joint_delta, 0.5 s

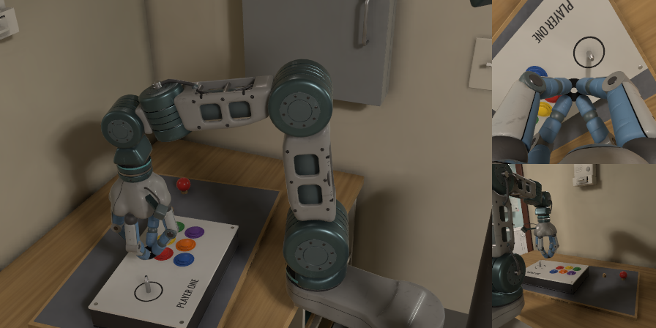R joints 9 -24 -1 108 1 73 4, 527 58 138, 0 0 -100, 98 18 0, 15, tips 0 -17 157, 17 0 157, 0 17 158, -17 0 157. Torso joints 534. Base. Camera -5 758 821, 36 -78 -51, -92 -40 -4

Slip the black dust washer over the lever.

R471457487528497487446485t500505498i494500497m500492496r508500496 B500500500
